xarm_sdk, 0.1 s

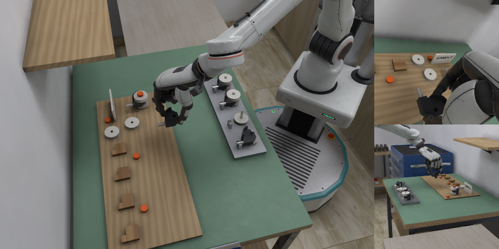R 628 -308 122, 13 0 -99, 6 -100 1, 24, tips 21 35 176, 22 96 178, 9 64 89, -15 61 79, -32 60 72. Base. Camera 1125 85 827, -53 -36 -77, -55 84 -1
arm.set_servo_cartesian([627.6, -307.7, 122.5, 179.7, -7.3, 3.4])
arm.set_gripper_position(149)
arm.move_thumb(21.4, 35.0, 176.3)
arm.move_index(21.6, 96.4, 178.2)
arm.move_middle(9.3, 64.0, 89.3)
arm.move_ring(-14.8, 61.1, 79.2)
arm.move_little(-31.7, 59.9, 72.1)
base.move(0.0, 0.0, 0.0)

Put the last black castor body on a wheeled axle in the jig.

arm.set_servo_cartesian([586.5, -271.6, 122.6, 180.3, -6.5, 3.3])
arm.set_gripper_position(55)
arm.move_thumb(22.3, 53.1, 171.7)
arm.move_index(23.9, 78.1, 173.8)
arm.move_middle(9.3, 64.1, 89.3)
arm.move_ring(-15.1, 61.5, 78.8)
arm.move_little(-31.1, 59.8, 72.3)
